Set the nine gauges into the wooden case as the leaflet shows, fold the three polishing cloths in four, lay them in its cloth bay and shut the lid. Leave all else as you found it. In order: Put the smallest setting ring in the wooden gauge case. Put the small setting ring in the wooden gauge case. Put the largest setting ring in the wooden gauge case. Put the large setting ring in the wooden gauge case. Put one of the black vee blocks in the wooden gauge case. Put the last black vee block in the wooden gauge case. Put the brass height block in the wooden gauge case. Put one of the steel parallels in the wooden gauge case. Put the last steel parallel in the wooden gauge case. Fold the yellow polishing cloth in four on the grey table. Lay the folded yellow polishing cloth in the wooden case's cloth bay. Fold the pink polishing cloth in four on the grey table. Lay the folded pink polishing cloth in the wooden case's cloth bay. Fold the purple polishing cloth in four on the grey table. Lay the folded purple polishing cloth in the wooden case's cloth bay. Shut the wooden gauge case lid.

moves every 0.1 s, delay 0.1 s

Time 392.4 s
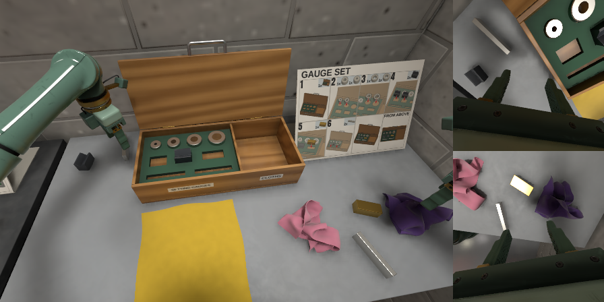C550 R609607301499600500585500553062e637540235 L418616354500600500581500441061e394572285 E500550

L463498501500482500500e491497494
L463498501500481500500
L464499500500482500500
L463499501500482500500
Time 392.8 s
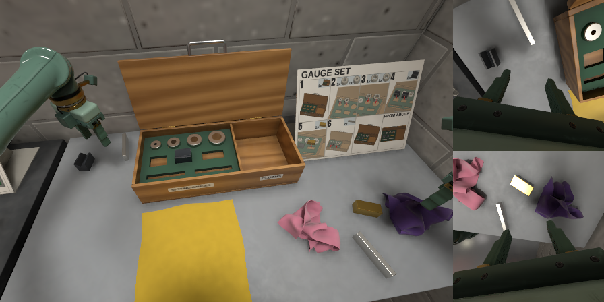C550 R609607301499600500585500553062e637541235 L403616354501600500593499464061e390570283 E500550

L463498501500482501500
L463498501500482501500
L463498500501482501500
L466499500501483500500
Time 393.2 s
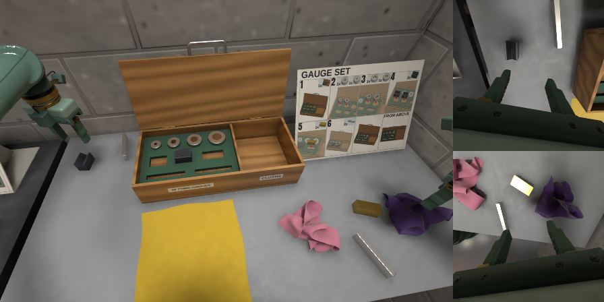C550 R609607301499600500585500553062e637541235 L388615355501600499599499490061e388567283 E500550

L478499501500489500500
L492499500
hold
hold
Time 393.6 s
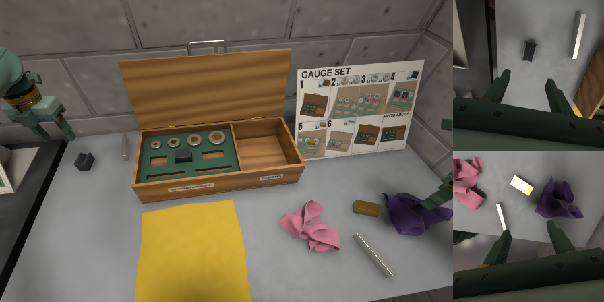C550 R609607301499600500585500553062e637541235 L380615355501600499600499503061e388565283 E500550

L500500500
R500505500e500504501 L500505500e500507500
R500513500e500511501 L500513500e499516500
R500521500e500516502 L500522500e497523500
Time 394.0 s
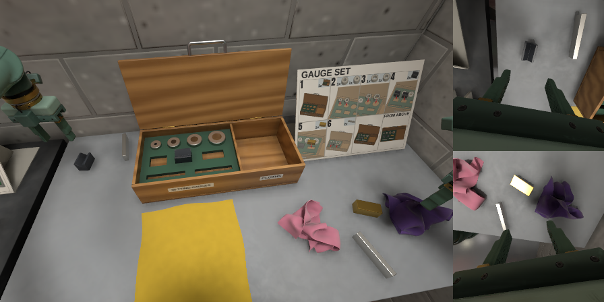C550 R609608301499600500585500553062e637541235 L380615355501600499600499503061e388567283 E500550

R500525501e500518503 L500527500e497525500
R500525500e500516503 L500525500e496523500
R500521500500500500500e500514503 L500522500e495522500
R500520499e500513502 L500519500e494522500
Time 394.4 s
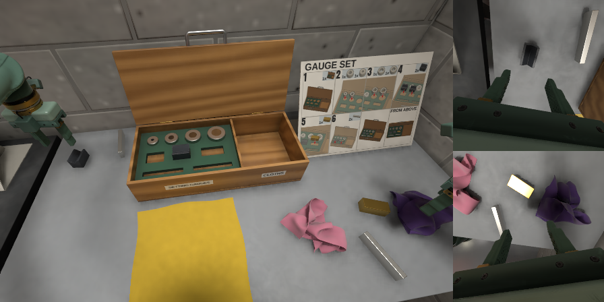C550 R609609299499600500585501553062e637540233 L380618352500600499600500503061e386569280 E500550

R500519500e500511502 L500520499e493522500
R500517500e500508502 L500517499e492520499
R499511499e499502501 L501510499e492514499
R500503499e499498501 L500502499
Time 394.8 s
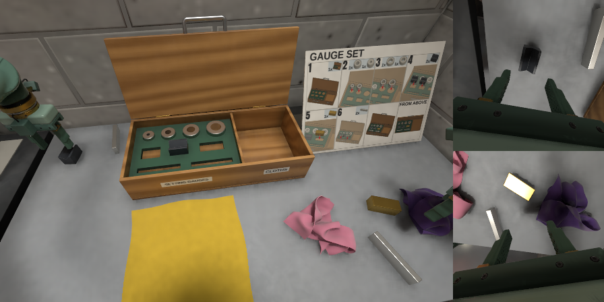C550 R609608295499600500585501553062e637534230 L380616349500600500600500503061e383568276 E500550

hold
R500499499501500500500
hold
hold
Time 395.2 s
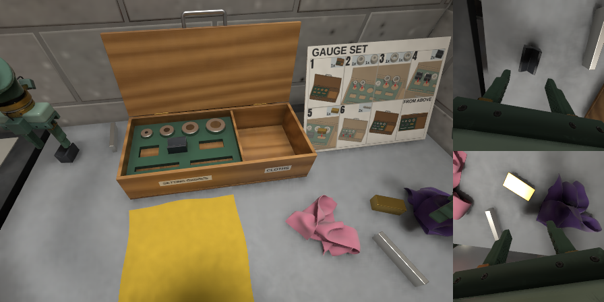C550 R609607294499600501585500553062e637531230 L380615348501600500600500503061e382566276 E500550

L499514507
L498526512500500500490
L499527511
L499519506
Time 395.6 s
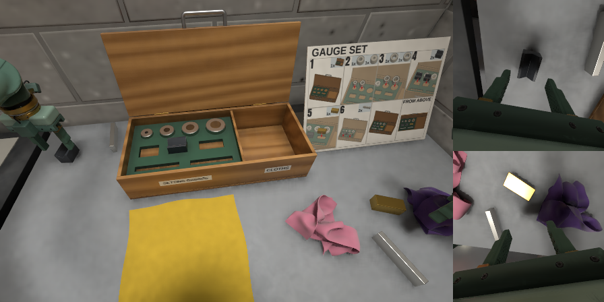C550 R609607294499600501585500553062e637531230 L380622351501600499600499503051e387568279 E500550

L499515503
L499513502
L500508502
hold
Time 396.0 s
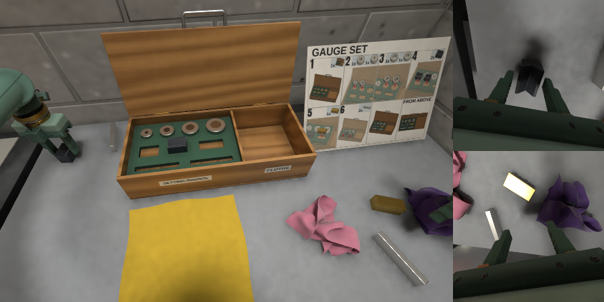C550 R609607294499600501585500553062e637531230 L380628352501600499600499503051e390570281 E500550

hold
L500500499500501500460
L500500499500500500460
L500500500500500500460
